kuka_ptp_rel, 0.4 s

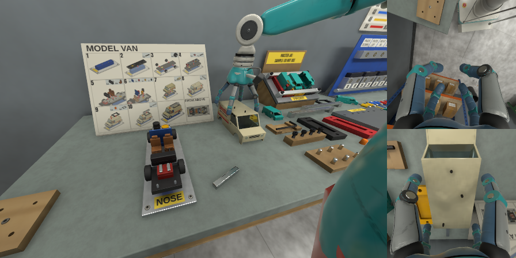R joints 44 89 -57 108 89 -73 12, 386 -466 77, 0 0 -100, 95 32 0, 126, tips 0 -73 123, 73 0 123, 0 73 123, -73 0 123. L joints 116 81 -105 127 -69 74 -80, 353 279 240, 0 0 -100, -78 -62 0, 44, tips 0 29 123, 29 0 123, 0 -28 123, -29 0 123. Torso joints 486. Base. Head -41 32. Camera 144 -58 251, 64 -55 -53, -65 -76 0

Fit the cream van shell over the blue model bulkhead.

R: PTP_REL {A1 -0.45, A2 -0.65, A3 -0.30, A4 -0.46, A5 -0.68, A6 0.55, A7 0.03}
L: GRIP(44.0)
